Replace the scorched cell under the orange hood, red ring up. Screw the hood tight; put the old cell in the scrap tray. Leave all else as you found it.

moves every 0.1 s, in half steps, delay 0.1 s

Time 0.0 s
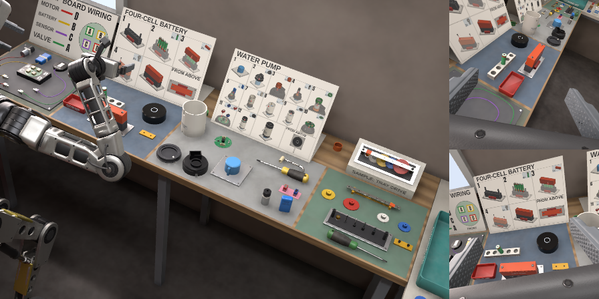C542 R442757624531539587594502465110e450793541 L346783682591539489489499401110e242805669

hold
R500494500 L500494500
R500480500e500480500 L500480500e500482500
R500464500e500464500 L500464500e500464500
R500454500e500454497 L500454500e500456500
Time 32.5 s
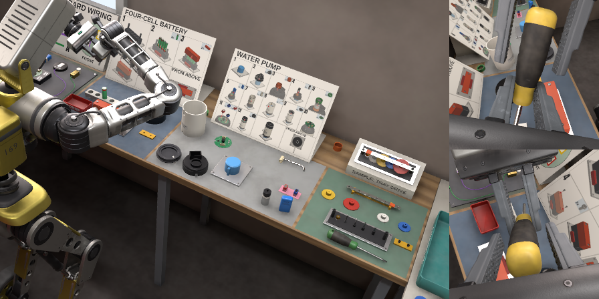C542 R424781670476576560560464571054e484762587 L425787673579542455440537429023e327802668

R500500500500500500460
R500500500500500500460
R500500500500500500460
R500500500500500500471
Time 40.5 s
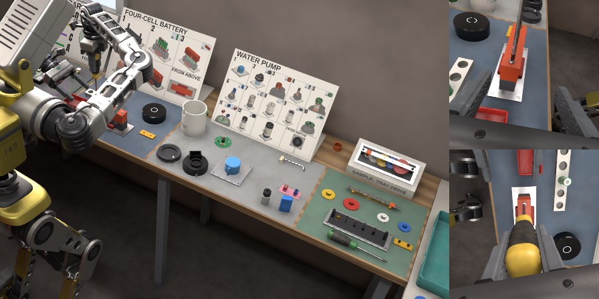C542 R418792661500600500540500592029e462748605 L403823663578546458453500412080e298812651

R500500500500618500500
R500500500500618500500
R498500499500618500500e497480495
R498500499498618499500
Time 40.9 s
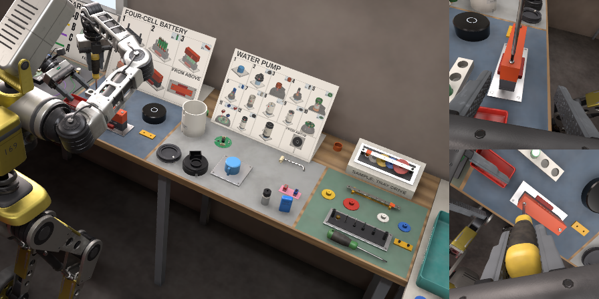C542 R418792661499600500597500526029e462745604 L403823663578546458453500412080e298812651

R500498500500618500500
R500498500500620500500
R500500500500620500500
R500500500500618500500
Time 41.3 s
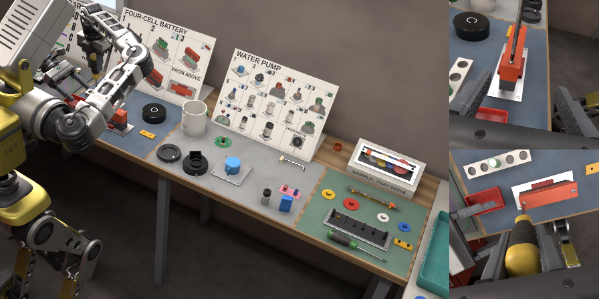C542 R418792661500600500580500440029e461741603 L403823663578546458453500412080e298812652

R500502500500616500500
R500500500500604500500
R498500499500584500500
R498506499500548500500
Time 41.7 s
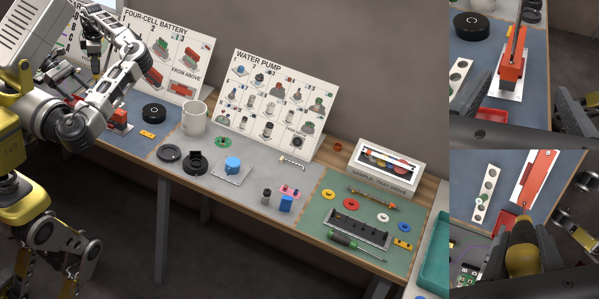C542 R418792661500600500508500400029e460738602 L403823663578546458453500412080e298812652

R500510500500508500500
R500508500500454500500
R500506500500406500500
R500506500500384500500
